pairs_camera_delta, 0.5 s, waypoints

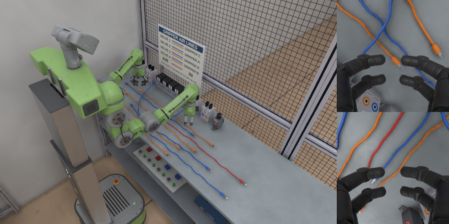R 128 62 1608, -2 73 68, 14 -68 72, 22, tips 18 -19 131, 18 19 131, -18 19 131, -18 -20 131. L -214 -208 1897, 0 74 67, -100 0 0, 22, tips 18 19 131, 18 -19 130, -18 -19 131, -18 19 131. Base. Camera 1217, 1 -73 -68

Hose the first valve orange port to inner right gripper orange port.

R: position x=+10 y=+104 z=-79 rotation rx=-0.7 ry=+25.4 rz=+22.4 grip=-1 thumb thumb_x=+0 thumb_y=+1 thumb_z=+0 index index_x=+0 index_y=+1 index_z=+0 middle middle_x=+0 middle_y=+0 middle_z=+0 ring ring_x=+0 ring_y=+0 ring_z=+0 | L: position x=-77 y=+30 z=-2 rotation rx=+0.5 ry=-24.3 rz=-22.1 grip=+1 thumb thumb_x=+0 thumb_y=+0 thumb_z=+0 index index_x=+0 index_y=+0 index_z=+0 middle middle_x=+0 middle_y=+0 middle_z=+0 ring ring_x=+0 ring_y=+1 ring_z=+0 | base forward=+0 left=+0 turn_left=+0.0
